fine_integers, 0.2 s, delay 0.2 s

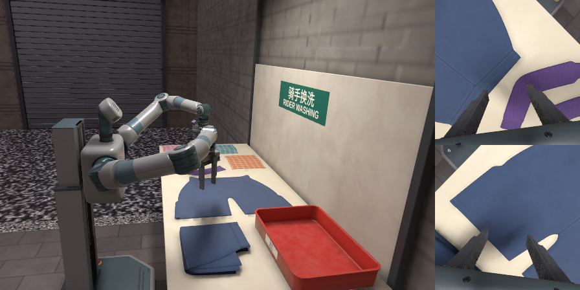R 552 -158 139, 1 0 -100, 76 65 1, 79. L 583 239 186, 0 1 -100, -76 65 0, 79. Base. Camera 304 -1551 775, 20 94 -29, 98 -19 4
55205,-15772,13906,13163,28437,57,7906,58287,23904,18589,-13137,28508,91,7907,0,0,0

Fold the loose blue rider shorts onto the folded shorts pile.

49100,-17578,12820,17693,25998,-11,6507,55683,20913,15588,-17519,26066,83,6508,-2,3,-2
